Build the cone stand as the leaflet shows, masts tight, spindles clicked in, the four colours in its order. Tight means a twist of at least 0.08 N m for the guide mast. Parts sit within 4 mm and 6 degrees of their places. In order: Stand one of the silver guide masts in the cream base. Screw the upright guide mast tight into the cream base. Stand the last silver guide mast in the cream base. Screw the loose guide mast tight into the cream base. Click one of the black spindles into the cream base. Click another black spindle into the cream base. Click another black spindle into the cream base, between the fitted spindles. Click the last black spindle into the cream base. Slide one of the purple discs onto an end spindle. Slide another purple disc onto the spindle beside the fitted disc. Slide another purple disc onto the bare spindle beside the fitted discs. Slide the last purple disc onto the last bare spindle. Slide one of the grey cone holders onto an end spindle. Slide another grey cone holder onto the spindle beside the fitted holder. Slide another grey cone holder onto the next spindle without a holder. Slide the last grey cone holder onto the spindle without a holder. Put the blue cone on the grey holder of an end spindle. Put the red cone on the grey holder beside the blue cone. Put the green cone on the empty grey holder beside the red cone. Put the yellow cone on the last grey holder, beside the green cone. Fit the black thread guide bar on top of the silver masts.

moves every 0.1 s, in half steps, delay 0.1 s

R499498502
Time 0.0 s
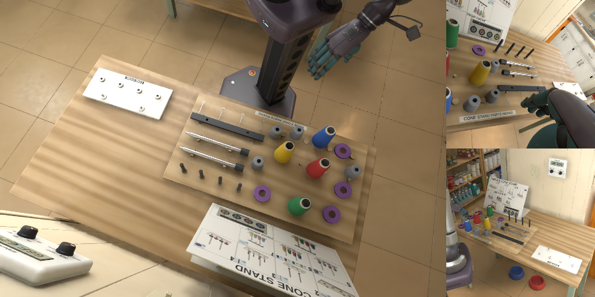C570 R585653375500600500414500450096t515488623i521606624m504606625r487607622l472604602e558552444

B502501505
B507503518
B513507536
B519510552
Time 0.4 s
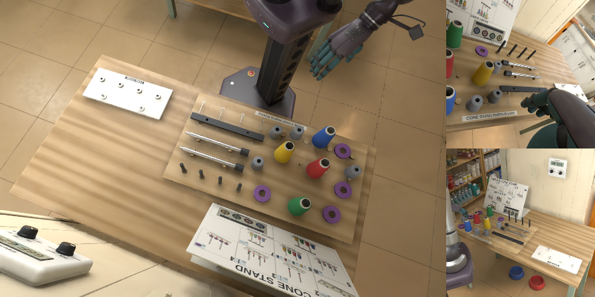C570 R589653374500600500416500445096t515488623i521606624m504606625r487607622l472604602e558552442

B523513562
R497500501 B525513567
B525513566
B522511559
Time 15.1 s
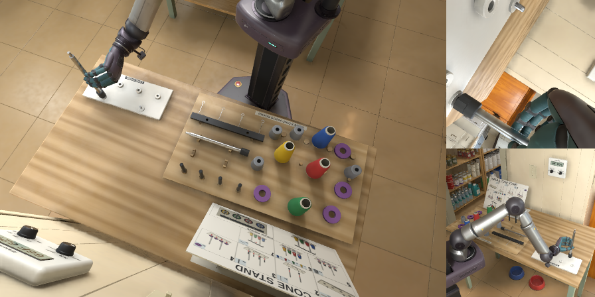C570 R392683381407518468534506406013t515533624i521561626m504559626r487558622l472556609e475593418

R504470505489506490500t500491500i500512499m500511500l500515500
R504440502491514484500i500507500m500507500l500510500
R503416499497520480500i500501500r501503500l500504500
R503400495501528476500l500502500
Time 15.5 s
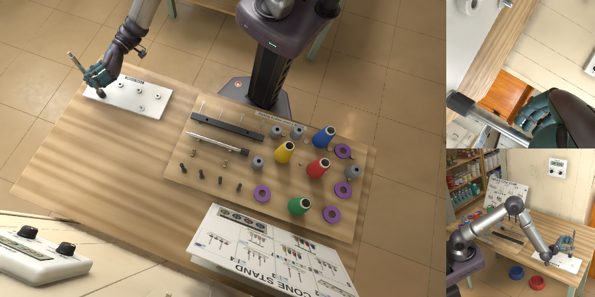C570 R393678382407522471530501404033t515523624i521572625m504570625r487570621l472571610e479586419

R505400496506532472500
R503412495505536469500
R500428496503538468500
R501448494502540467500
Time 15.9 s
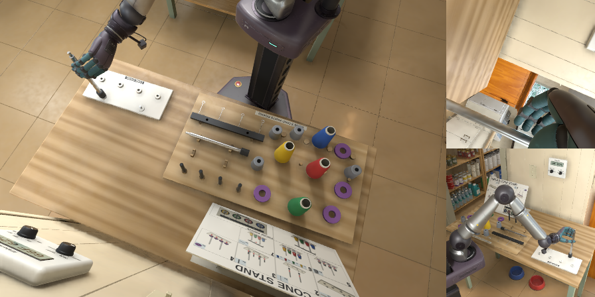C570 R393664381408537488513500401033t515523624i521571625m504570625r488571621l472573609e493572419

R500460496499540468500
R501466494499540468500
R500470496496540469500
R499472497496540469500
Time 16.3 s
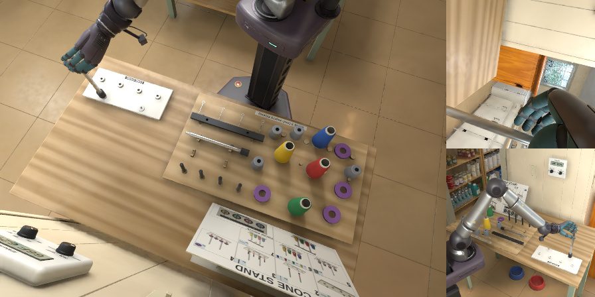C570 R393658381415553507491499400033t515523624i521571625m504570625r488571621l472573609e500567419

R497474496494540469500
R496478498493540471500
R496480498490540472500
R496484498488540471500
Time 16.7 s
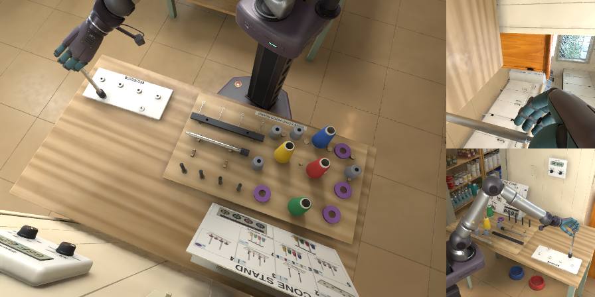C570 R392655381429566523469499405033t515523624i521571625m504570625r488571621l472573609e501565422

R496486498488540471500
R496490500485540472500
R496494498484540474500
R498496499482538475500
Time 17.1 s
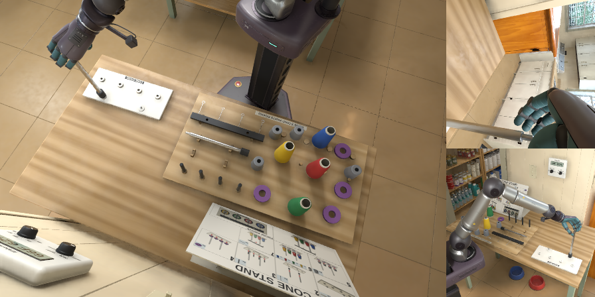C570 R392654381446578531449500414033t515523624i521571625m504570625r488571621l472573609e498566426

R498496499481538476500t500499500i500501500r500499500l500499500
R497496501479540475500t500504500i500499500m500499500
R496496503478540477500t500503500i500497500m500498500r500498500l500498500
R496496503477540479500i500499500m500499500
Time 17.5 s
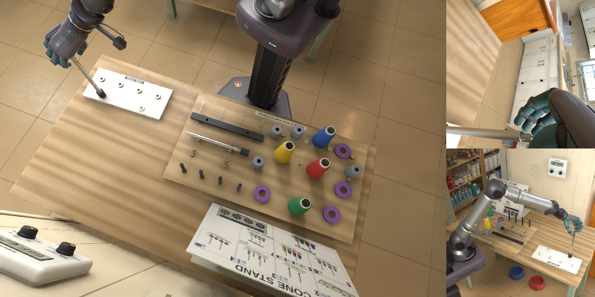C570 R392654381465588532432499427031t515524624i521570625m504570625r488570621l472572609e496568425

R495498504476540481500t500501500i500497500m500497500r500498500l500498500
R495498504475540482500t500502500i500499500m500499500
R495498504475540482500i500497500m500497500r500498500l500498500
R495498504474540484500t500502500i500499500m500499500l500498500
